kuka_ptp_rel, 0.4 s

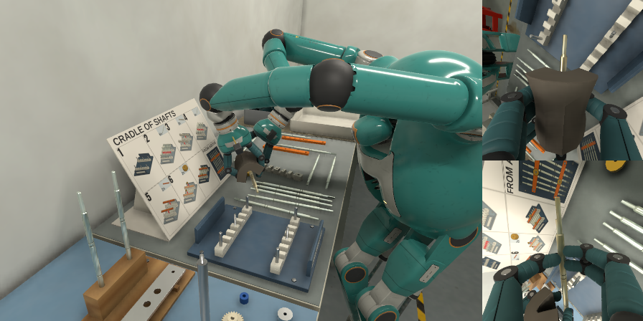R joints 114 58 -102 131 46 -71 -69, 488 -108 123, 61 4 -79, -79 1 -61, 2, tips 0 -11 128, 12 9 129, -12 9 130. L joints 119 27 -103 58 -47 89 48, 492 5 139, -40 0 -92, 92 0 -40, 25, tips 0 22 146, 12 -20 147, -12 -20 147. Torso joints 439. Base. Camera 633 771 554, -13 -89 -43, -99 14 1

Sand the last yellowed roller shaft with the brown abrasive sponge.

R: PTP_REL {A1 0.01, A2 -0.08, A3 0.05, A4 -0.07, A5 0.13, A6 -0.18, A7 0.19}
R: GRIP(0.0)
R: SET_thumb({thumb_x 0.0, thumb_y -0.3, thumb_z 1.9})
R: SET_middle({middle_x 0.0, middle_y -0.1, middle_z -1.1})
L: PTP_REL {A1 -2.14, A2 0.52, A3 -0.79, A4 4.22, A5 -1.44, A6 -4.35, A7 1.70}
L: GRIP(8.3)
L: SET_thumb({thumb_x 0.0, thumb_y -11.9, thumb_z -4.6})
L: SET_index({index_x 0.0, index_y 8.9, index_z -3.5})
L: SET_middle({middle_x 0.0, middle_y 9.1, middle_z -3.4})
